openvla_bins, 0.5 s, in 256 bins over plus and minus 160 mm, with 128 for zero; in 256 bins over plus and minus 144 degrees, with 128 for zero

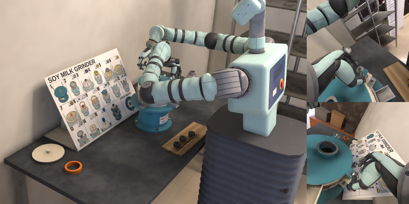R -36 -167 1866, 8 96 27, -84 21 -50, 20, tips 14 17 91, 14 62 92, 5 36 62. L 118 -109 1789, 17 92 35, -46 39 -80, 8, tips 14 -24 91, 15 -52 92, 5 -38 54. Base. Camera 978, 5 -89 -46

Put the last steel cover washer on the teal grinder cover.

128 128 128 128 128 128 64 128 128 128 128 128 128 128 128 128 127 136 132 128 128 128 0 128 128 128 128 128 128 128 128 128 128 128 128
